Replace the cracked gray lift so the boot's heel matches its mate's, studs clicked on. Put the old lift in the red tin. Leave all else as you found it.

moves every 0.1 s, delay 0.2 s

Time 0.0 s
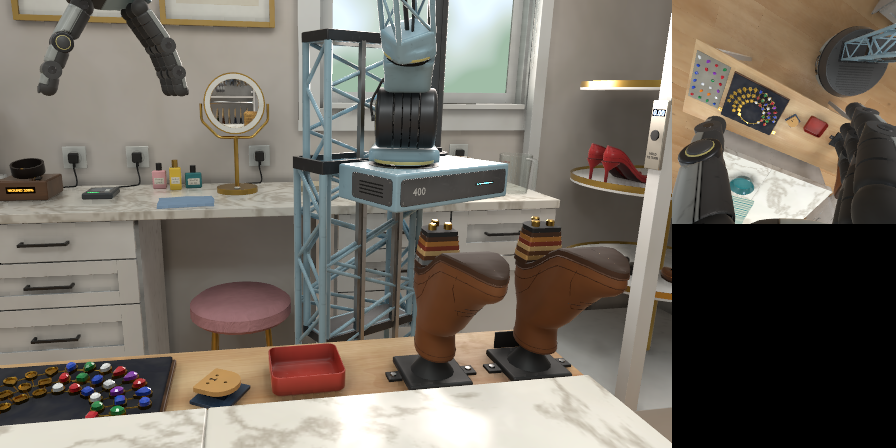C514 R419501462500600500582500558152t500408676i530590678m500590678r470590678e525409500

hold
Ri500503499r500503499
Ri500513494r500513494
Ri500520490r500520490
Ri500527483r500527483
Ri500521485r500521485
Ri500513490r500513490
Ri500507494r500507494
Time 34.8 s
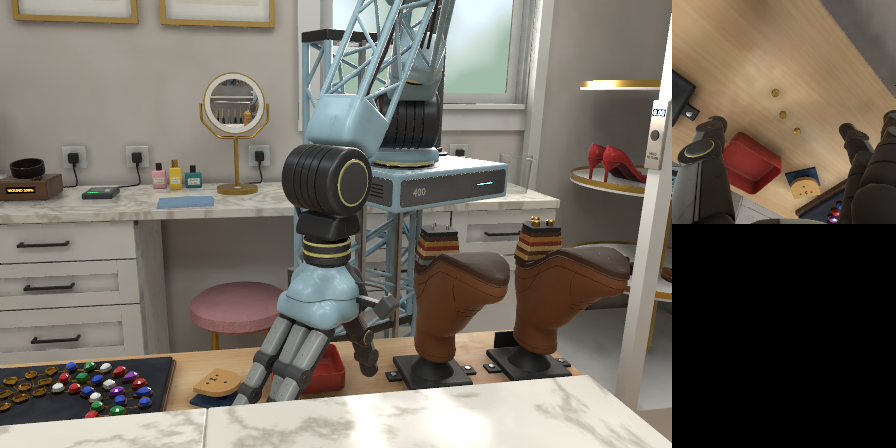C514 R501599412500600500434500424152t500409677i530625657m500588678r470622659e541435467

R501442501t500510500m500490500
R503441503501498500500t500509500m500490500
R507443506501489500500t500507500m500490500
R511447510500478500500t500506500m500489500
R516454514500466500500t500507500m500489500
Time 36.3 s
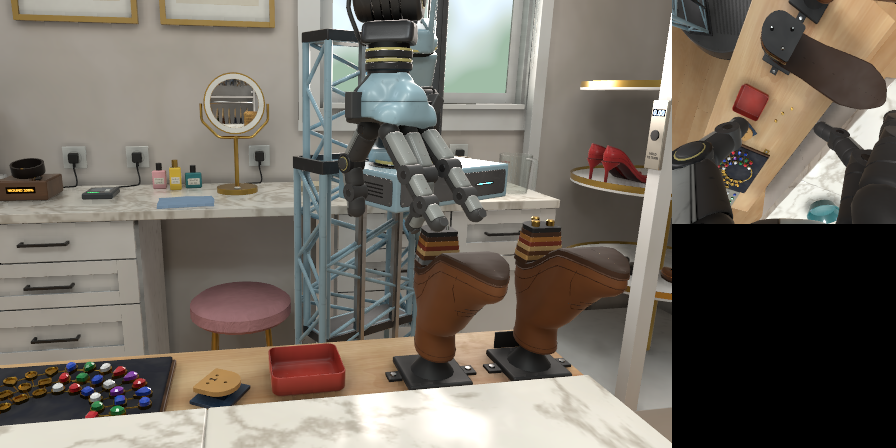C514 R521541429501600498567498426090t500438676i530625657m500552678r470621661e541400518

R527495523500456499500t500508500i500497503m500488499r500500499
R529498525501456499500t500502500i500501499m500501500r500504496
R530502525501457500500t500501500r500503497
R526507522500465500500r500503497
R519511516500474499500
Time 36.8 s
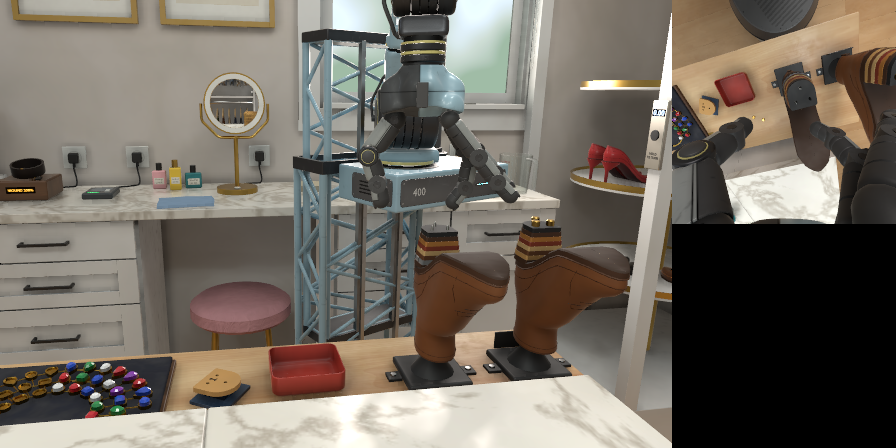C514 R534539441503600500600497494080t500445676i530623659m500548678r470618662e540396530

R511510510501485499500r500503497
R505505504501493500500m500501500
R502501501500498500500
R500500500r500506495
hold
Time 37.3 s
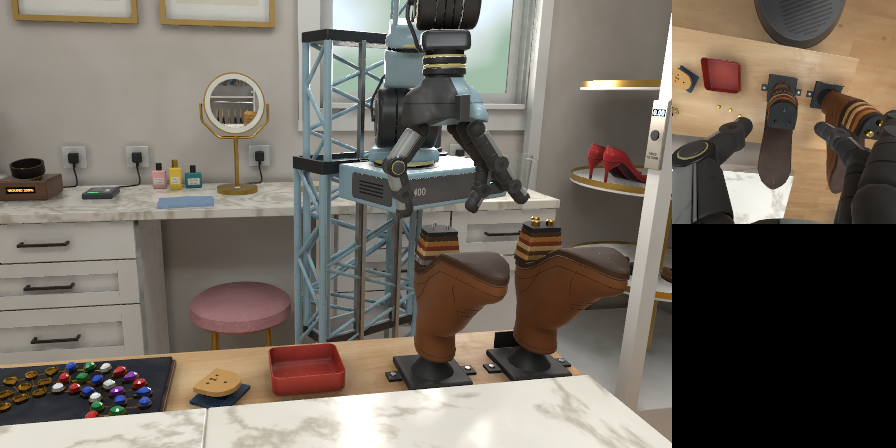C514 R541542447503600501596497528085t500444676i530625657m500553678r470615665e541396533

hold
Rr500505496
R500505500t500503500m500497500r500507494
R499515500t500505500m500495500
R499523500
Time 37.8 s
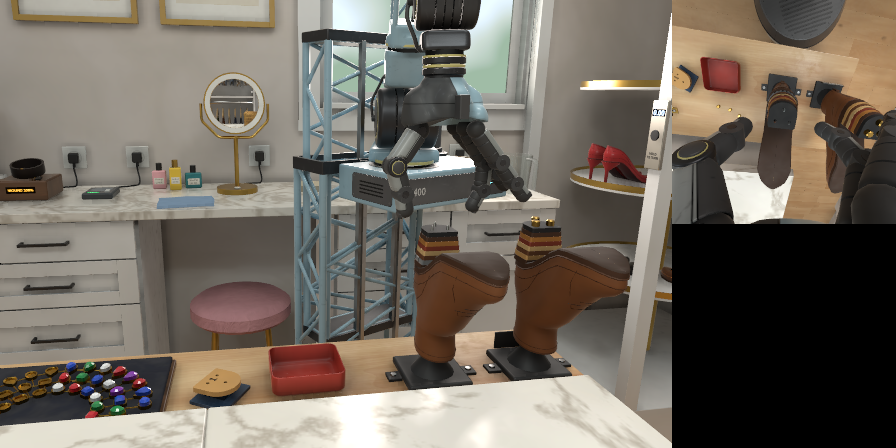C514 R541542447503600500596497528085t500444676i530625657m500553678r470620661e541396533

R500527500t500505500m500495500
R500526501t500505500m500495500
R500523501t500505500m500495500
R500518500500500500500t500505500m500495500
R500514500t500505500m500495500
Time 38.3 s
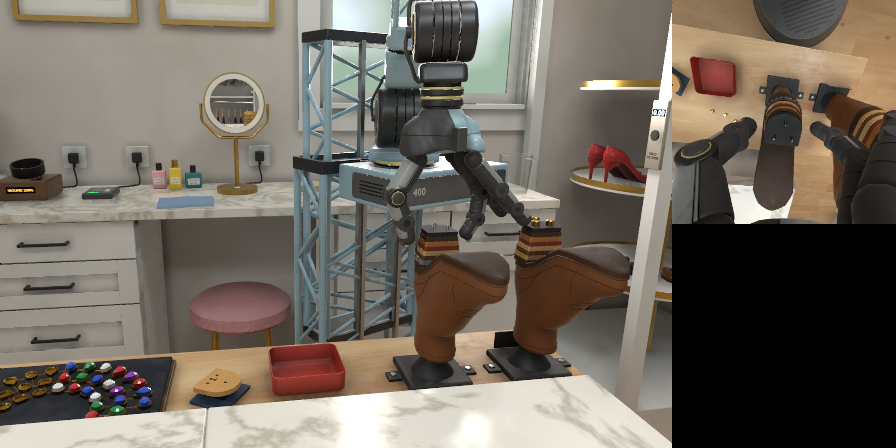C514 R541554447503600501596497527071t500451676i530625657m500546678r470625657e541398525

R500510500t500505500m500495500
Rt500505500m500495500
R500501500t500505500m500495500
Rt500505500m500495500
Rt500505500m500499500
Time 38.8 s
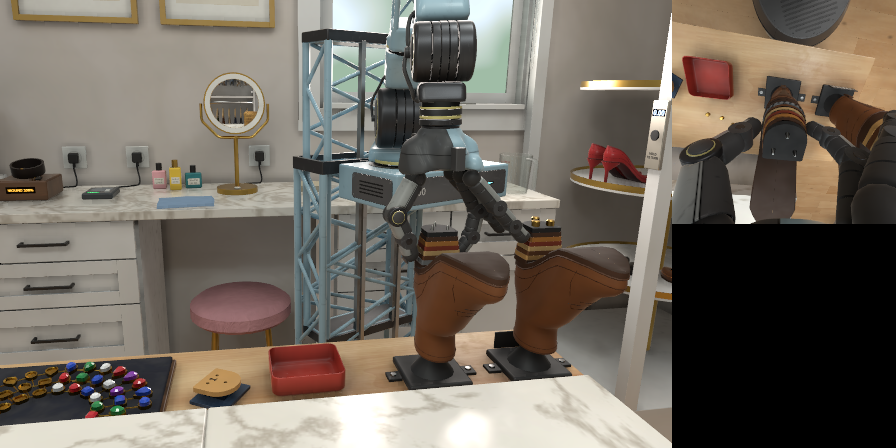C514 R541559447503600501596497527058t500458676i530625657m500539678r470625657e541400519

Rt500503499i500499501m500495499r500499501
Rt500506498i500495504m500488497r500496503
Rt500509498i500493506m500483496r500492507
Ri500493506r500493506
R500499500t500510498i500492506r500492506
R500497500i500492506r500491506
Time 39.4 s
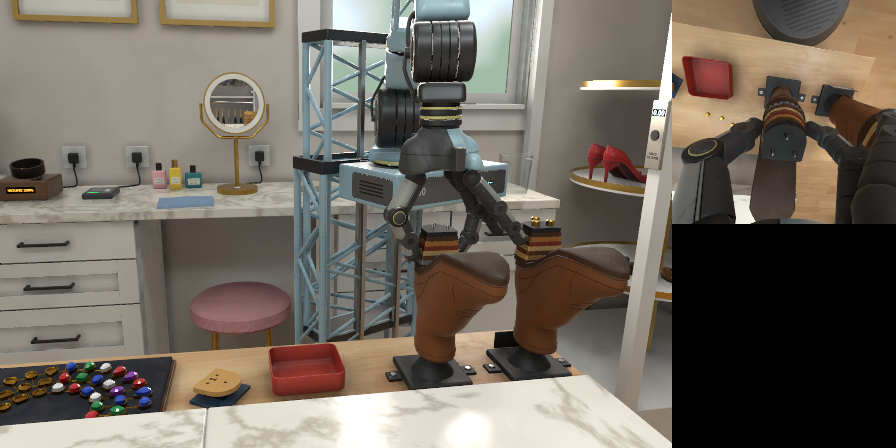C514 R541559447503600501596497527053t500460676i530619662m500536678r470620662e541400519

R500495500i500492506r500493505
R500493500i500492505r500492505
R500493500r500492505
R500494500
R500496500i500495503r500495503
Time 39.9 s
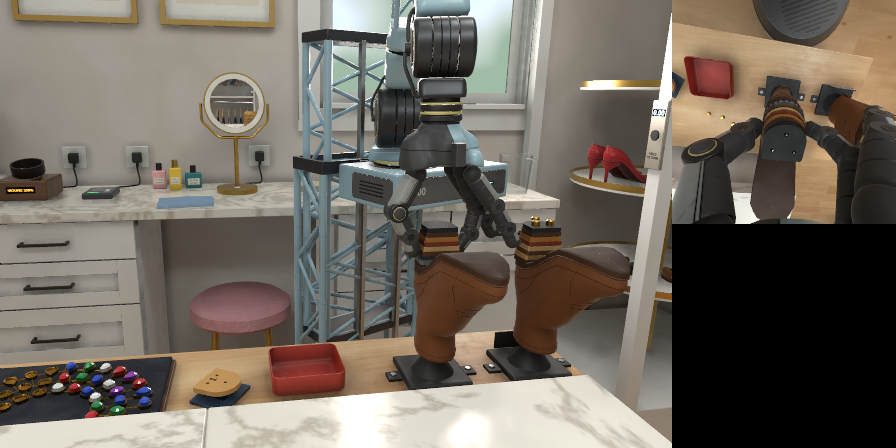C514 R541557447503600501596497527053t500460676i530607671m500536678r470607670e541399521

Ri500494503r500496502
hold
hold
R500492500i500496501r500497501
R500484500
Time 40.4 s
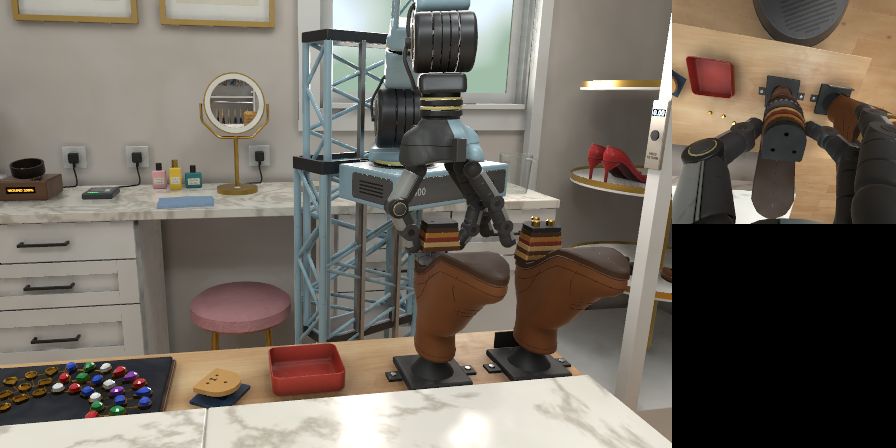C514 R541556447503600501596497527053t500460676i530599674m500536678r470600674e541399522

R500479500i500496501r500497501
R500479500r500497501
R500479500500501500500
R498477500501503500500
R491476499500507500500
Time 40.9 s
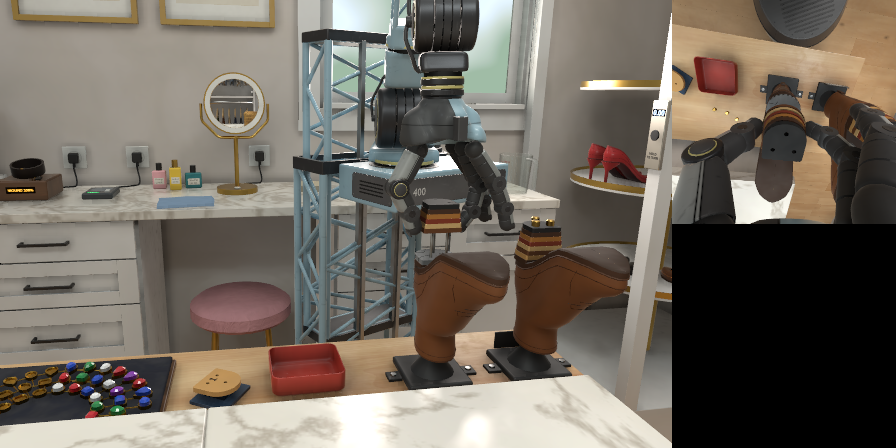C514 R541548447503600501596497527053t500460676i530594676m500536678r470595676e541397528

R482478496500512500500
R470484493500518500500
R460492491501523500500
R454500489501527500500
R453506489500529500500
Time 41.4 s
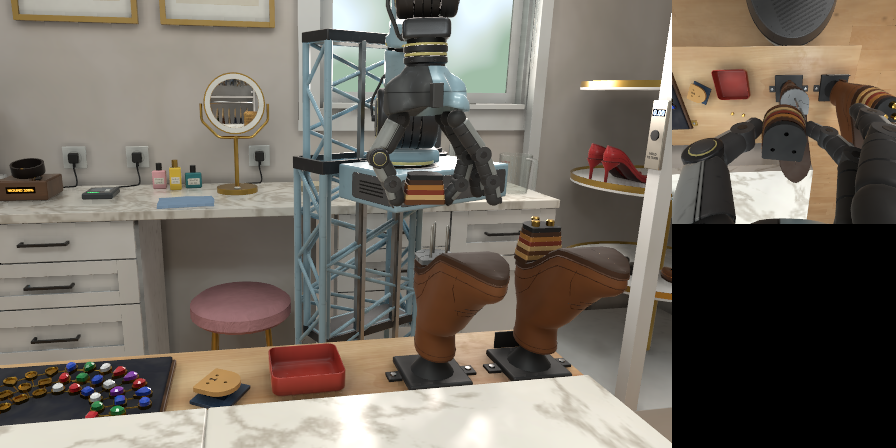C514 R535539446503600500599497512053t500460676i530594676m500536678r470595676e540395534

R453510490500531501500
R453513490500532501500
R454515490500533501500
R455517490499534501500
R456518491499535501500
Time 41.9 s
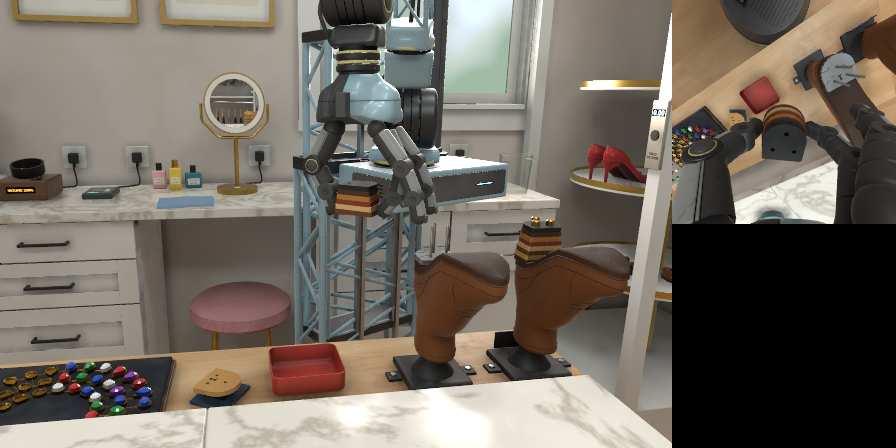C514 R509542439503600499590497456053t500460676i530594676m500536678r470595676e536398525

R456520490499535501500
R457522490500535500500e494514466
R458523490500534500500
R460525491500533501500
R460526492500532501500
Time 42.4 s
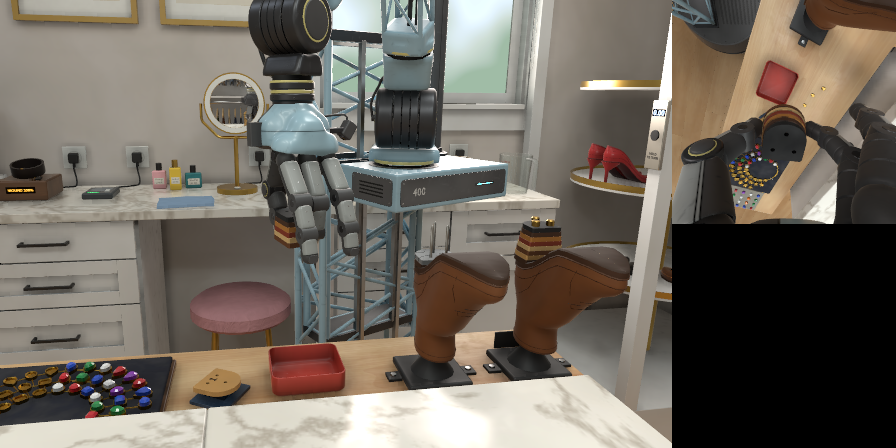C514 R487553434502600498548497412053t500460676i530594676m500536678r470595676e531404510

R462529492500531501500
R464531492499529501500
R469534492499525501500
R474535494499522501500
R482531496500517501500
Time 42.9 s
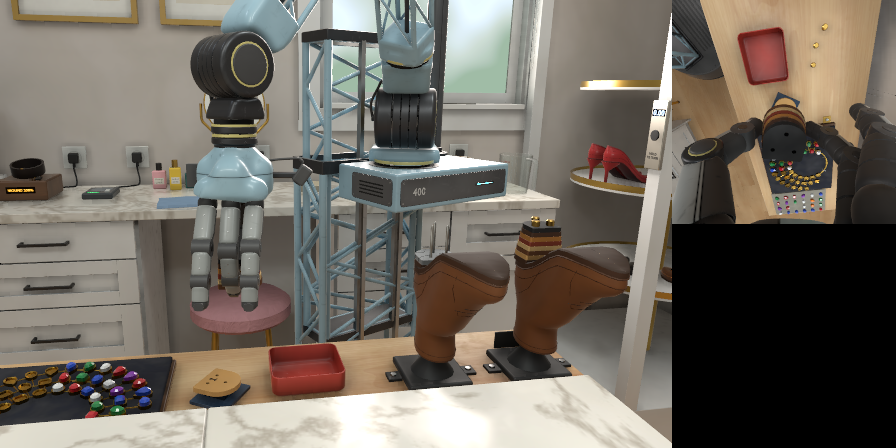C514 R468567430500600498496498400053t500460676i530594676m500536678r470595676e526415492

R491525498500512501500
R497514499499506500500
R500506500499502500500
hold
hold
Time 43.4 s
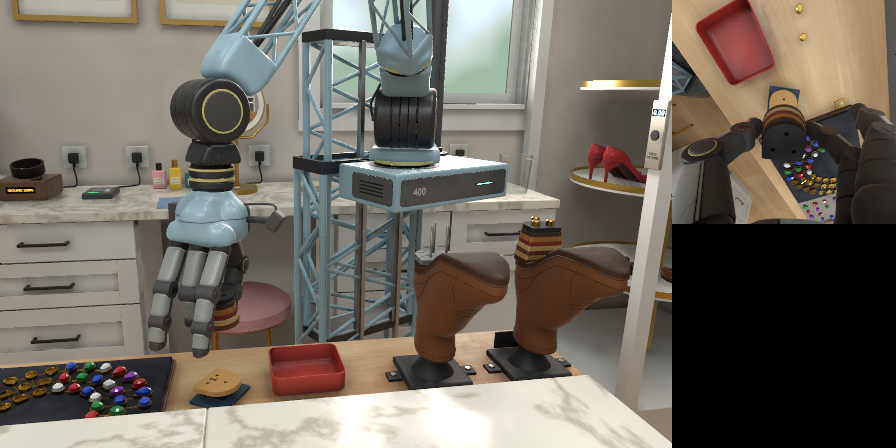C514 R461580428499600498473498404053t500460676i530594676m500536678r470595676e521424480

hold
hold
R499508500
R499517500
R499528500
R499532500
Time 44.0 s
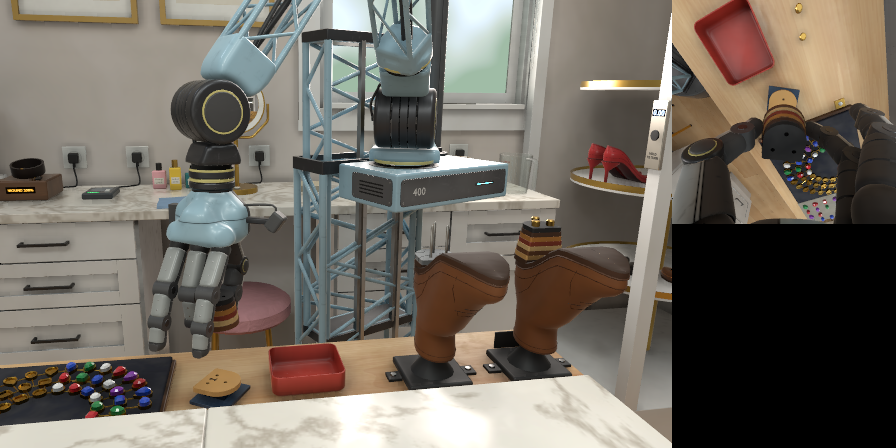C514 R461580428499600498473497404053t500460676i530594676m500536678r470595676e521425480

R500533500
R499530500499501500500
R499523501
R500516501
R500510500
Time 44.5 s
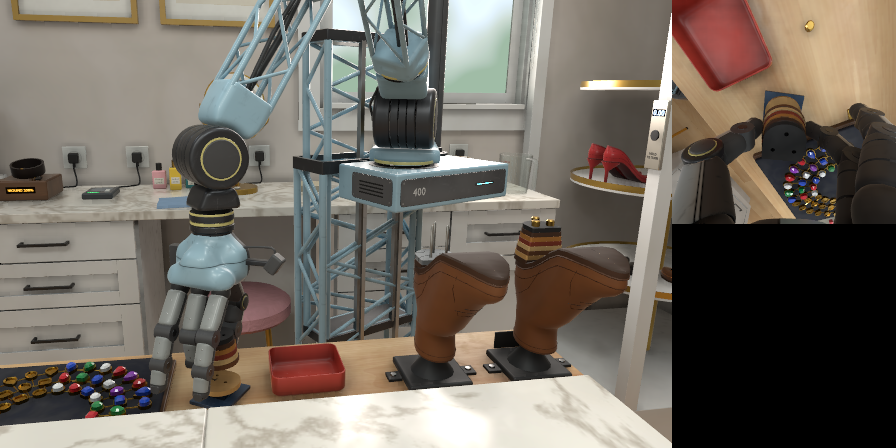C514 R461596428499600498473498404053t500460676i530594676m500536678r470595676e515433473

R500507500
R500505500
R500504500
R500503500
hold
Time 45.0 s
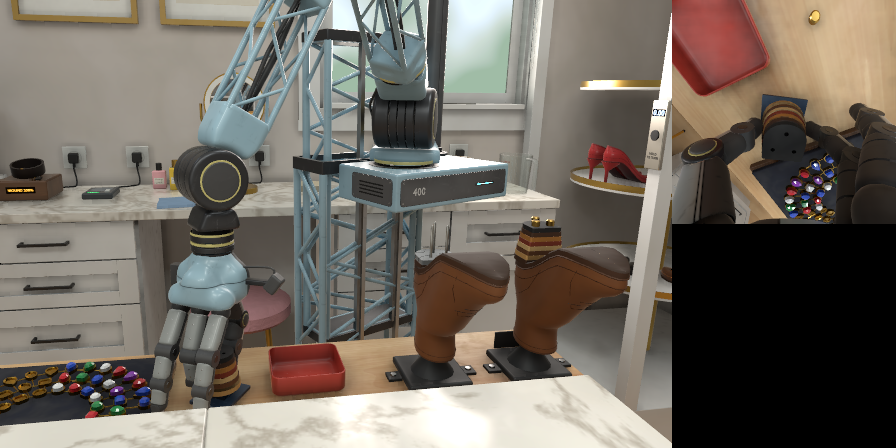C514 R460602428499600497472497404053t500460676i530594676m500536678r470595676e512436471

hold
hold
Rt500505499m500492498
R500499500t500500499m500499500
Rt500499500m500501500
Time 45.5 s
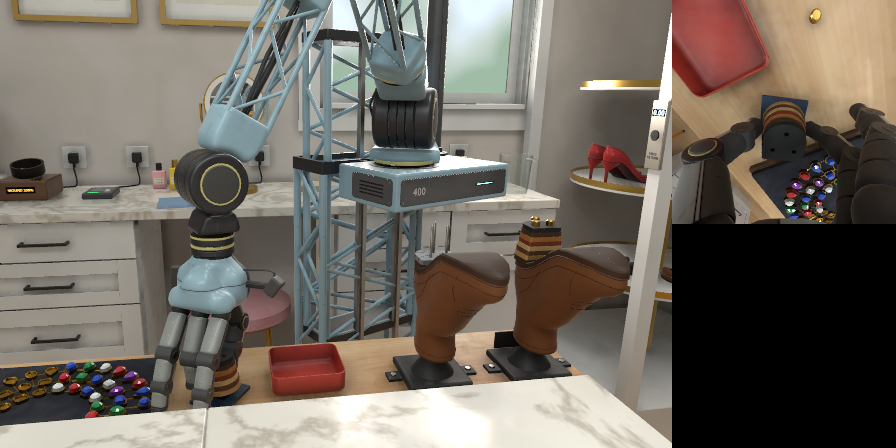C514 R460602428499600497472497404053t500460676i530594676m500536678r470595676e512437471

R500497500
R501492500t500499500m500501500
R501485501t500499500i500502499m500501500r500502499e509492504
R500476501t500495500i500506498m500505500r500506497
R501469500t500492500i500517491m500508500r500516492
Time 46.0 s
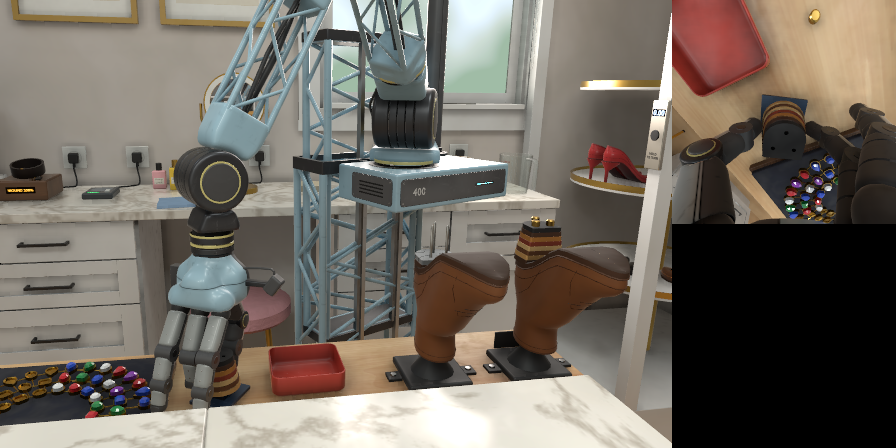C514 R460601428499600497472497404056t500458676i530594676m500538678r470595676e512436471

R503461500501503500500t500489500i500520489m500511500r500517490
R509456502501507499500t500488500i500519488m500512500r500516490
R518453504500511500500t500489500i500513490m500511500r500514489
R527452506500514500500t500493500i500508493r500511491
R536453507501516500500i500505495r500507494
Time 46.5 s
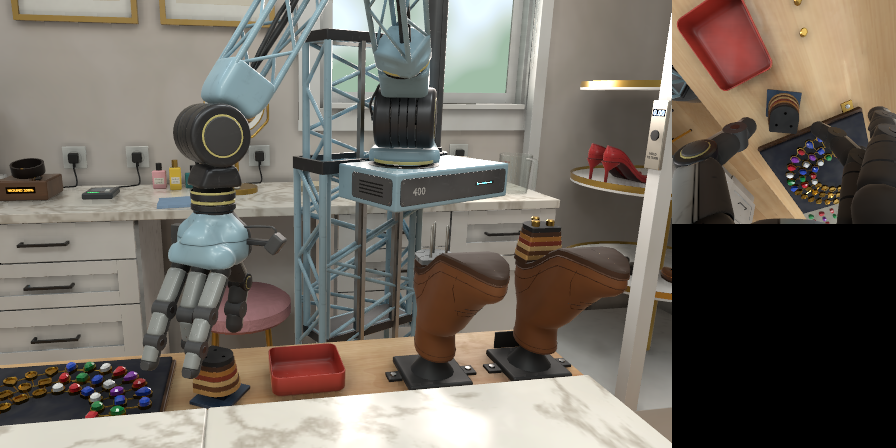C514 R462585428499600497468497405078t500448676i530615665m500549678r470613666e520427478

R540456508501517499500r500504497
R542461509501518500500
R543464509501519500500i500501499e529476537
R546467509501519500500e518476542
R546468509501519499500e514478543
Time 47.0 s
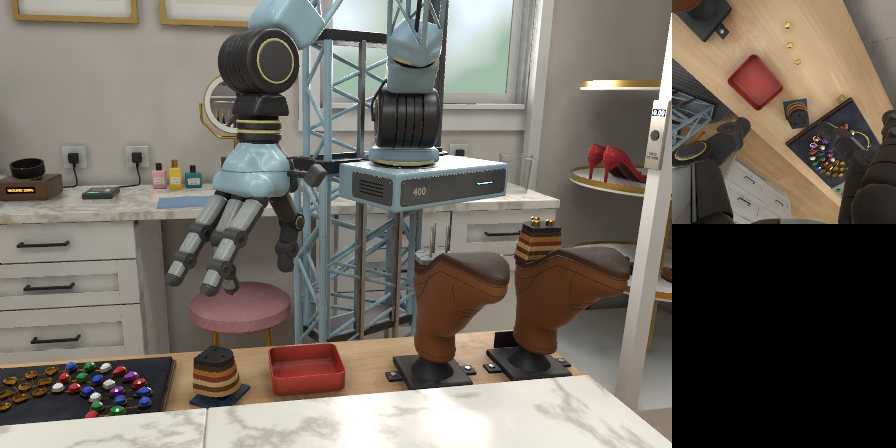C514 R477564432499600497446497416091t500442676i530624657m500556678r470625657e539412493

R547470510501519499500e512480542
R549472509501519500500e511482541
R550474510501519500500
R551476510500520499500
R554479511501519499500
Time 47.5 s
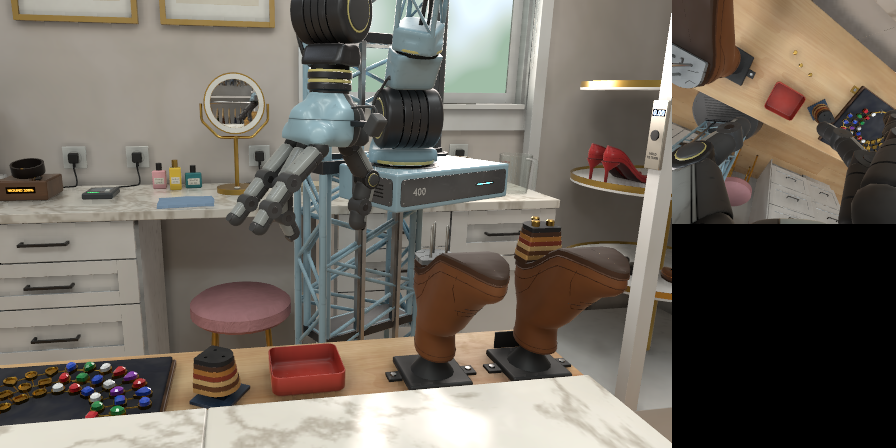C514 R502546437497600498420497441091t500442676i530624657m500556678r470625657e546401515

R555482511501518499500
R555489511501516500500
R554498510500514500500
R542509508500511499500
R526518505501508499500
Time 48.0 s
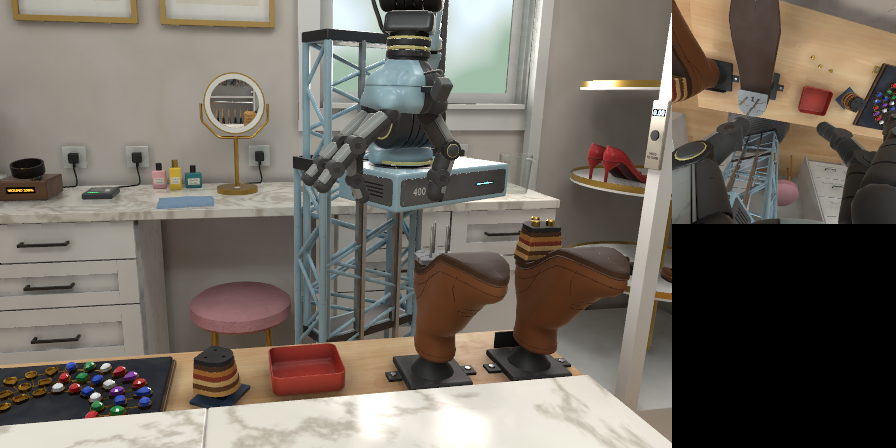C514 R526537442497600499406497467091t500442676i530624657m500556678r470625657e550396533

R511517502501505499500
R505510500
hold
R500500501
hold
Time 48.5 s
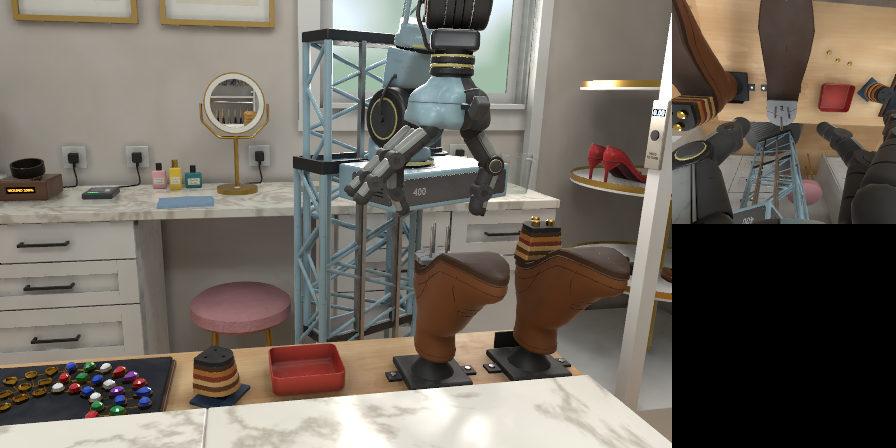C514 R541542445497600500402497482091t500442676i530624657m500556678r470625657e554397532

hold
hold
R499508500t500502500m500498500
R500517500500501500500t500504500m500495500
R500523500t500504500
R501524500499500500500t500505500m500495500
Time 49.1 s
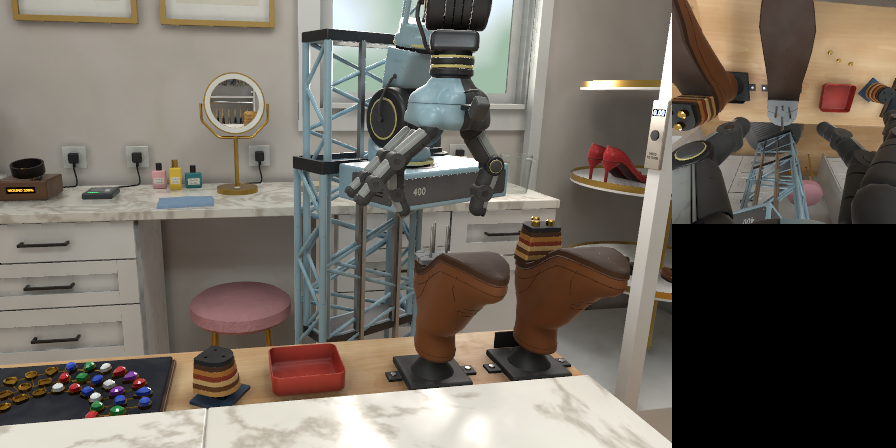C514 R541543445497600500402497482091t500442676i530624657m500556678r470625657e554397531

R500523500t500505500m500495500
R500523500t500505500m500495500
R499520500t500505500m500495500
R500516500t500505500m500495500
R500511500t500505500m500495500
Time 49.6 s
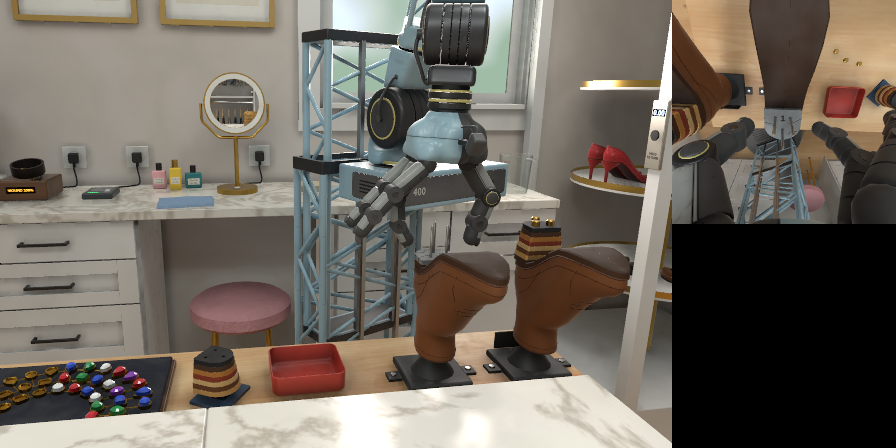C514 R541554445497600499402497482078t500447676i530624657m500549678r470625657e559400522

R500509500t500505500m500495500
R500505500t500505500m500495500
R500502501t500505500m500495500
Rt500505500m500495500
R500501500t500505500m500495500
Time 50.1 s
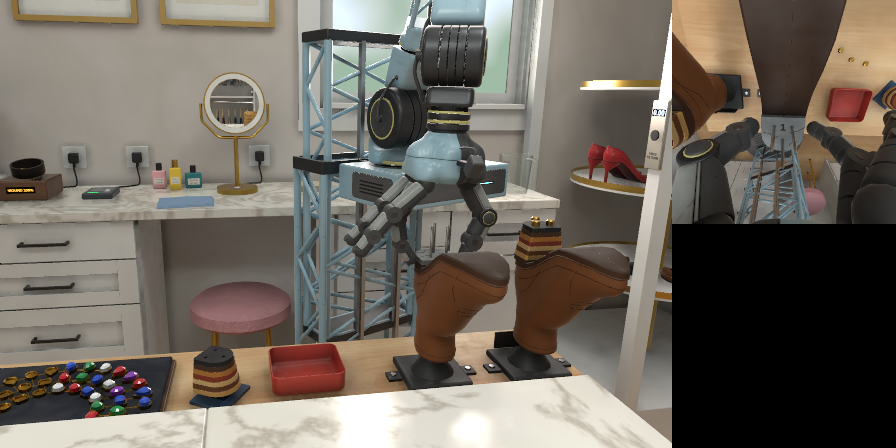C514 R541561445497600499402497482063t500455676i530624657m500541678r470625657e560402517

Rt500501500m500499500
R500500500t500503499i500499501m500493498r500499501
Rt500507499i500496503m500488497r500495504
Rt500510498i500493506m500484496r500492507
Ri500492506m500486497r500493506
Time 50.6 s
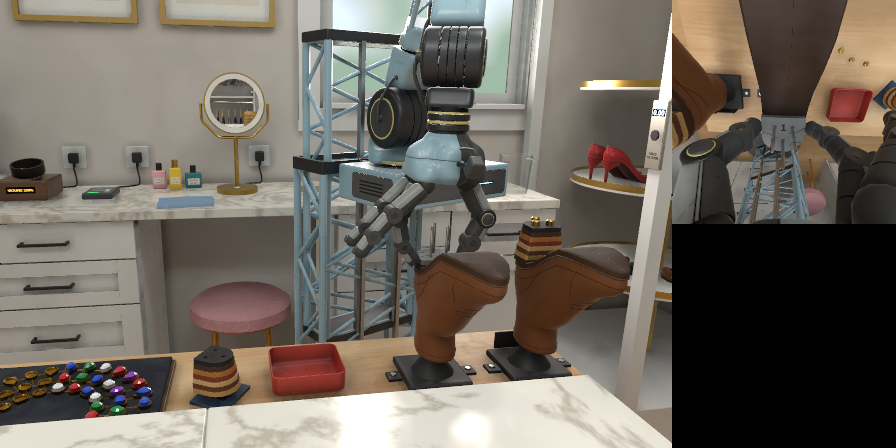C514 R541561445497600499402497482057t500458676i530624657m500538678r470625657e560402517

R500499500t500511498i500492506m500485497r500492506
R500496500i500492506r500491506
R500494500i500492505r500493505
R500493500i500492505r500492505
R500493500i500492505r500492505
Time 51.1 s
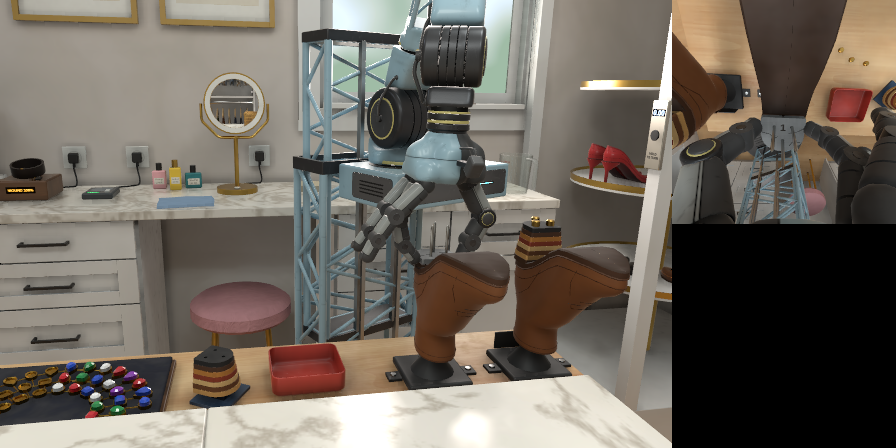C514 R541561445497600499402497482055t500459676i530613665m500537678r470612667e560402518

hold
Ri500494504r500495502
Ri500493504r500497502
Ri500493504r500496502
hold
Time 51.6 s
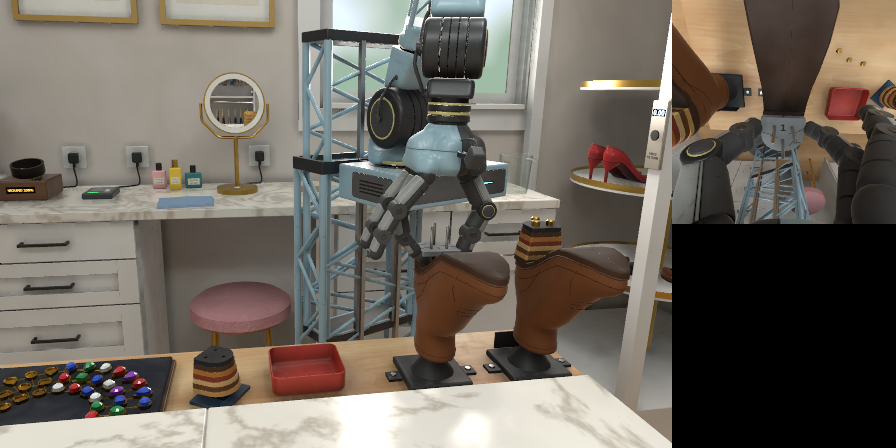C514 R541558445497600499402497482055t500459676i530603672m500537678r470602673e560401520

R500495500i500496502r500499500
R500487500r500499500
R500480500r500498501
R500477500
R500476500r500497501
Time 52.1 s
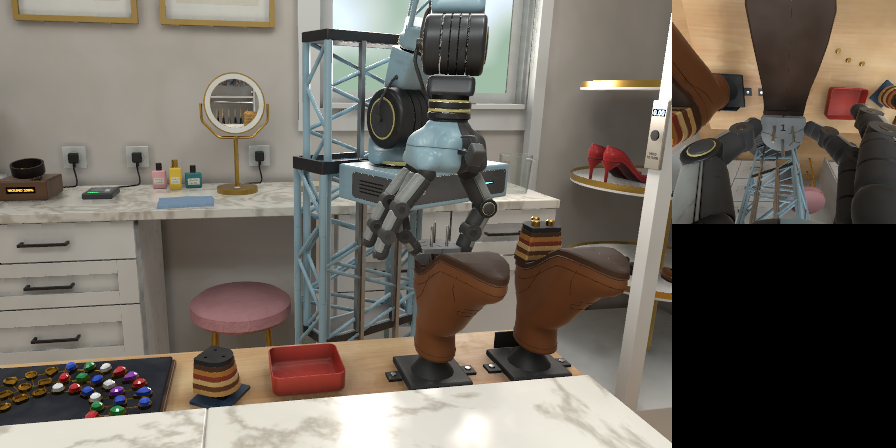C514 R541556445497600499402497482055t500459676i530595676m500537678r470598675e559400521

R499476501500499500500
R494477500500494500500
R486479499498487500500
R477484498497480499500
R470490499496476498500
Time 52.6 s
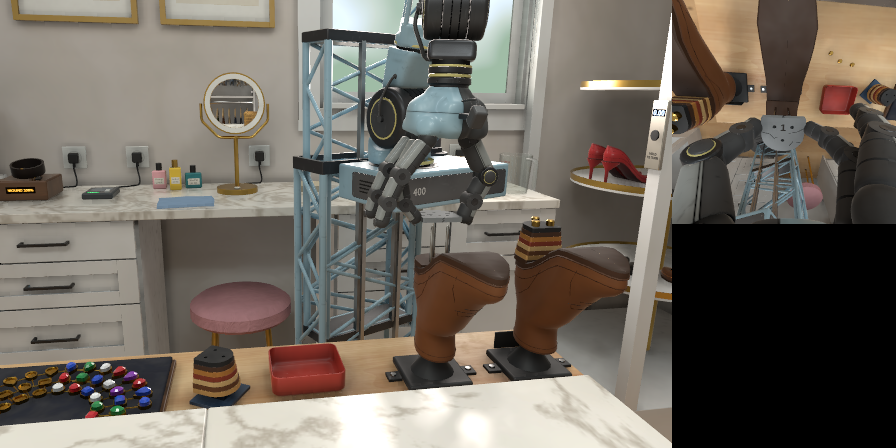C514 R540544445497600499402497479055t500459676i530595676m500537678r470595676e554397531

R467495498496473498500
R468500497496473498500
R470503498497474498500
R473505498497475498500
R475507498497475497500
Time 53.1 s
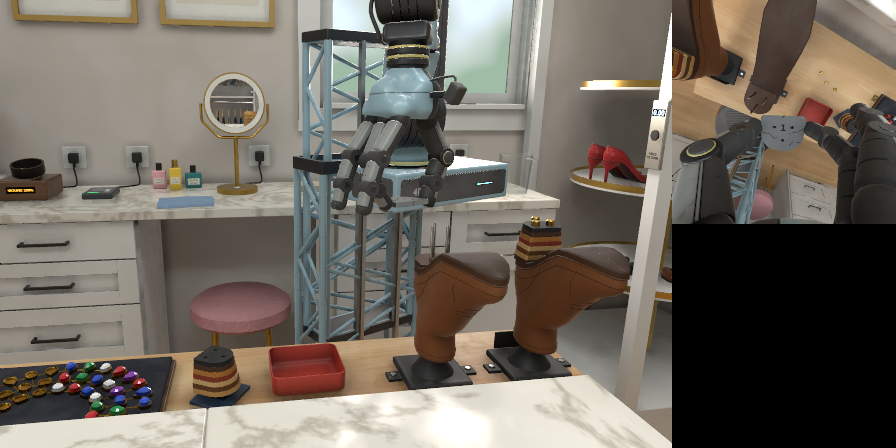C514 R527540444503600492419498442055t500459676i530595676m500537678r470595676e546395535

R475508498497475497500
R476510498497475497500
R477512498497474496500
R477513499498473496500
R476516498499471496500
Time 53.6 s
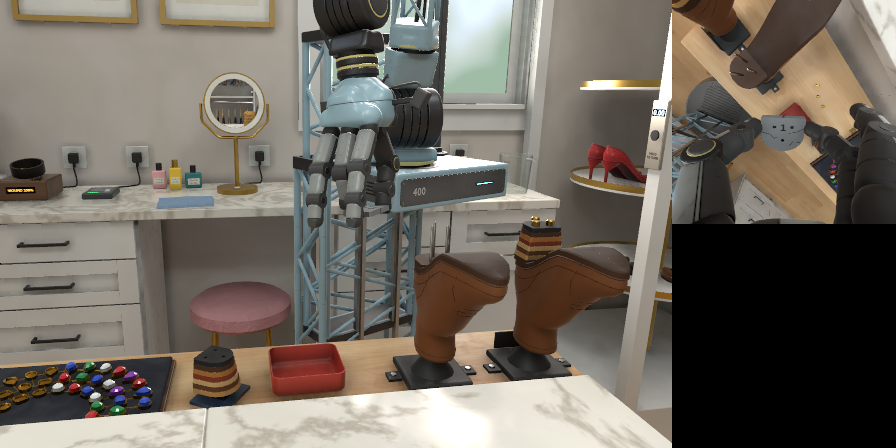C514 R514543443512599490451497413055t500459676i530595676m500537678r470595676e542397528

R477519497499469495500
R478522497499467494500
R478525497500466494500
R480528497501465494500
R482530497502464495500
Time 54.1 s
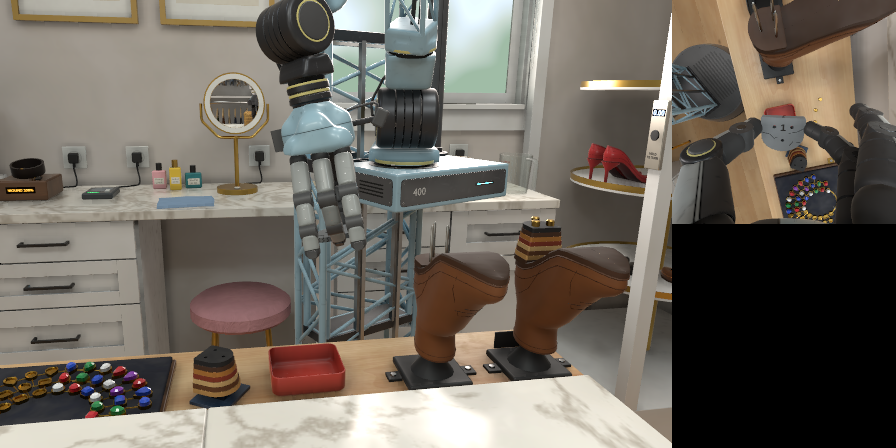C514 R503552442524597497500497400055t500459676i530595676m500537678r470595676e534403511

R485533497502464495500
R487535497503465495500
R490538497503466496500
R493540497504468497500
R496537499503473497500e495529467
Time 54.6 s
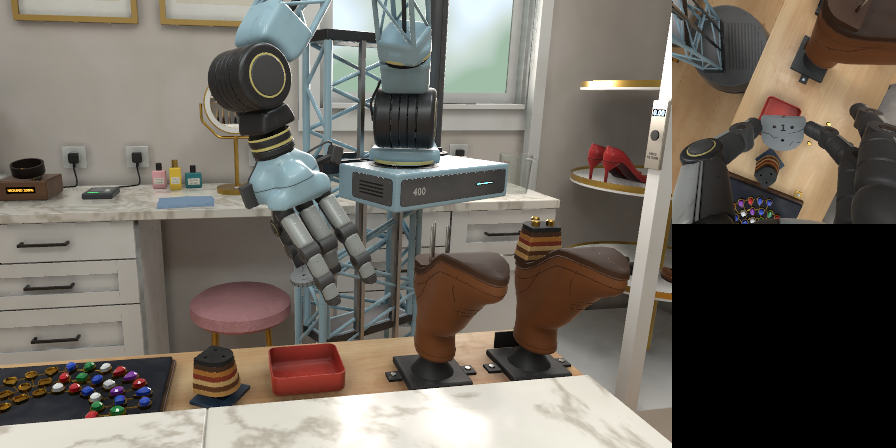C514 R495565441529594515553497415055t500459676i530595676m500537678r470595676e522416490

R498530499503480498500e498524474
R499519500501488499500
R500509500500494500500
hold
hold
